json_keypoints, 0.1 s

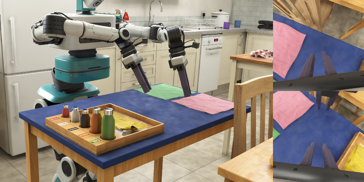R 508 -6 106, 43 23 -87, 48 -88 0, 28. L 664 80 106, 27 14 -95, 48 -88 0, 27. Base. Camera 1446 -1078 480, -66 71 -26, 72 69 3
{"right": {"points": [456.6, -33.6, 211.3, 496.3, 15.3, 106.4, 519.1, -26.6, 106.4]}, "left": {"points": [632.3, 62.6, 220.0, 675.5, 59.3, 105.7, 652.9, 100.7, 105.6]}, "base": [0.0, 0.0, 0.000]}

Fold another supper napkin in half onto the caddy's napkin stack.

{"right": {"points": [443.1, -21.3, 211.3, 478.9, 30.6, 106.4, 504.9, -9.4, 106.4]}, "left": {"points": [611.9, 88.9, 219.0, 655.2, 88.5, 104.7, 629.7, 128.2, 104.6]}}
